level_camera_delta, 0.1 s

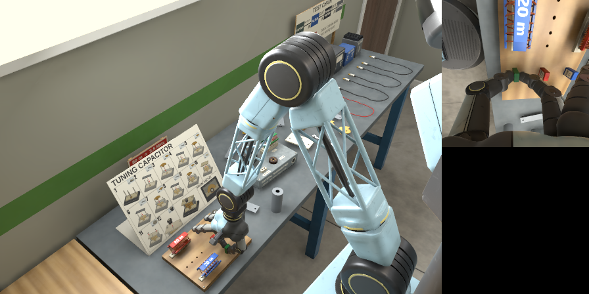R -6 1044 767, -9 99 8, -76 -12 64, 6, tips 0 -14 176, 30 124 158, 0 15 177, -30 124 158. Base. Camera 1095, -2 63 78, 100 3 0

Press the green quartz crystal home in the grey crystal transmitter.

R500500500500500500494t500532481i500491508m500453469r500492507 B500500500
